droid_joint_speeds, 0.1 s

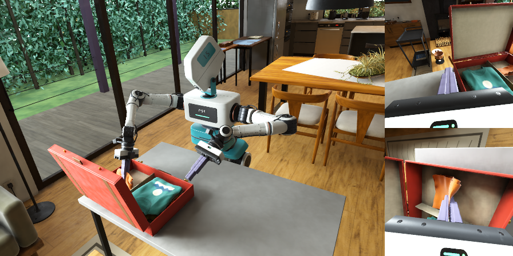R joints 112 26 -125 76 -78 53 136, 657 -174 832, 40 7 -91, -92 1 -40, 4. L joints 115 64 -108 114 -127 44 -116, 630 252 996, 87 -19 -46, -16 -98 10, 0. Torso joints 227. Base. Camera 1317 820 1672, -71 -55 -45, -58 81 -7

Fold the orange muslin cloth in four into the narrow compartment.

[0.01, 0.08, -0.09, 0.27, -0.15, -0.13, 0.22, 0.97, 0.00, -0.01, 0.00, 0.00, 0.00, 0.00, 0.00, 0.98, 0.000, 0.000, 0.000, 0.00]
